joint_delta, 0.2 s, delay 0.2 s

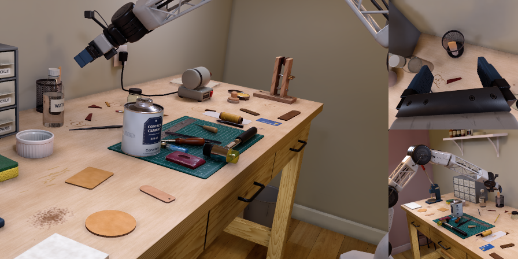R joints 20 17 23 79 52 27 -70, 1026 -288 1087, 73 12 -67, 17 -99 0, 94. Camera 413 1016 1334, 17 -94 -30, -97 -21 11

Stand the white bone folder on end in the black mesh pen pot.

done
